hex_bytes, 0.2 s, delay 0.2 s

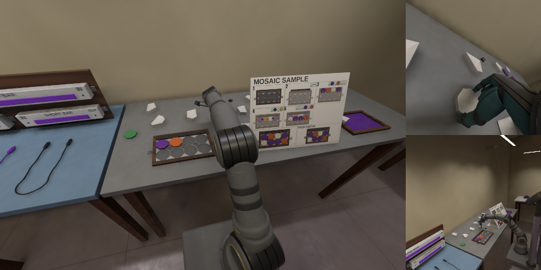R 81 481 625, 0 100 0, 54 0 84, 34, tips 12 8 104, 13 72 105, 5 37 62. Base. Head -12 44. Camera 1344, 0 69 72, 100 0 0

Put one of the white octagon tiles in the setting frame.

8047F6781800800800C738008008008008008008008017EB800800800800800
